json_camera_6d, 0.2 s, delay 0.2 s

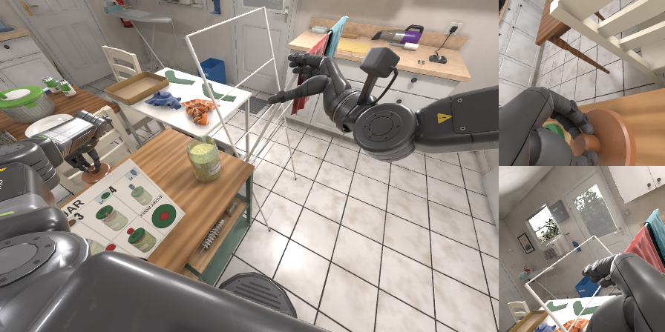R 74 -185 376, -82 -22 53, 42 -86 29, 96, tips 15 -12 123, 21 106 124, 4 106 125, -13 107 122, -28 104 102. L -638 8 725, 1 80 60, 100 -2 2, 19, tips 15 -30 124, 24 -63 125, 6 -65 126, -10 -43 56, -22 -42 51. Base. Camera 703, 0 -64 -77
{"right": {"position": [0.074, -0.185, 0.376], "rotation": [-0.396, -0.459, -0.796, 0.421, -0.861, 0.287], "gripper": 0.096, "thumb": [0.015, -0.012, 0.123], "index": [0.021, 0.106, 0.124], "middle": [0.004, 0.106, 0.125], "ring": [-0.013, 0.107, 0.122], "little": [-0.028, 0.104, 0.102]}, "left": {"position": [-0.638, 0.008, 0.725], "rotation": [-0.025, -0.603, 0.798, 1.000, -0.020, 0.017], "gripper": 0.019, "thumb": [0.015, -0.030, 0.124], "index": [0.024, -0.063, 0.125], "middle": [0.006, -0.065, 0.126], "ring": [-0.010, -0.043, 0.056], "little": [-0.022, -0.042, 0.051]}, "base": [0.000, 0.000, 0.000]}

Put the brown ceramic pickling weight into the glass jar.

{"right": {"position": [0.074, -0.184, 0.376], "rotation": [-0.395, -0.458, -0.797, 0.421, -0.861, 0.286], "gripper": 0.096, "thumb": [0.015, -0.012, 0.123], "index": [0.021, 0.106, 0.124], "middle": [0.004, 0.106, 0.125], "ring": [-0.013, 0.107, 0.122], "little": [-0.028, 0.104, 0.102]}, "left": {"position": [-0.564, -0.062, 0.719], "rotation": [0.273, -0.583, 0.765, 0.960, 0.216, -0.178], "gripper": 0.004, "thumb": [0.018, -0.058, 0.113], "index": [0.022, -0.050, 0.120], "middle": [0.006, -0.051, 0.120], "ring": [-0.011, -0.044, 0.055], "little": [-0.022, -0.042, 0.051]}, "base": [0.000, 0.000, 0.000]}
